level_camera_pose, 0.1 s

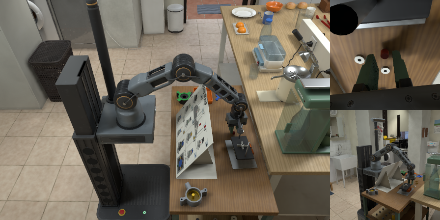R 328 1047 944, 1 100 0, -99 1 -15, 27. Base. Camera 1964, -3 69 73, 100 4 0
R582762486501600500401501485027 B500500500

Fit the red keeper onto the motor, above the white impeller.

hold
